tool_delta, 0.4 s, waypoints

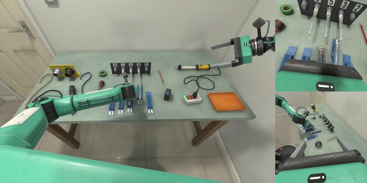R 340 319 469, -76 54 36, 30 -20 93, 110. L -55 620 537, -3 71 71, 100 0 5, 17. Camera 678, 0 77 64, 100 0 0

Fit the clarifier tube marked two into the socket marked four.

R500500500500500500500 L556473489499500501493
